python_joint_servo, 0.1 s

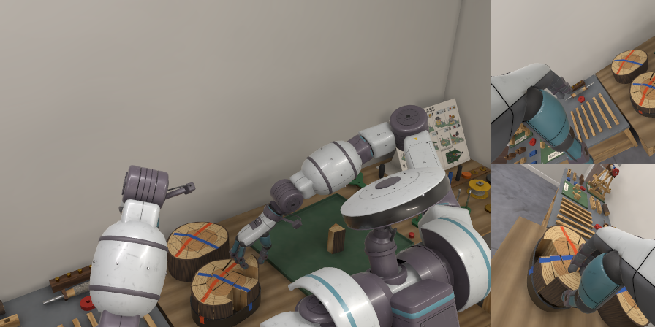R joints 138 32 -119 120 91 -29 11, 575 84 159, 2 1 -100, 25 97 2, 35, tips 21 30 153, 30 84 154, 6 86 154. L joints 107 94 -30 122 100 -101 31, 433 477 515, 0 0 -100, -100 0 0, 119, tips 21 14 152, 30 -130 154, 6 -130 154. Torso joints 459. Base. Camera -607 812 1368, 73 -44 -52, -52 -85 -1
right.servo_j([2.403, 0.551, -2.069, 2.086, 1.589, -0.512, 0.194])
right.gripper.move(0.035)
right.move_thumb(0.021, 0.030, 0.153)
right.move_index(0.030, 0.084, 0.154)
right.move_middle(0.006, 0.086, 0.154)
left.servo_j([1.860, 1.634, -0.526, 2.134, 1.745, -1.757, 0.540])
left.gripper.move(0.119)
left.move_thumb(0.021, 0.014, 0.152)
left.move_index(0.030, -0.130, 0.154)
left.move_middle(0.006, -0.130, 0.154)
torso.move(0.459)
base.move(0.000, 0.000, 0.000)

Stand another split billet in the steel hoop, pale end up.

right.servo_j([2.399, 0.550, -2.070, 2.085, 1.580, -0.509, 0.199])
right.gripper.move(0.020)
right.move_thumb(0.023, 0.045, 0.150)
right.move_index(0.029, 0.076, 0.152)
right.move_middle(0.006, 0.079, 0.152)
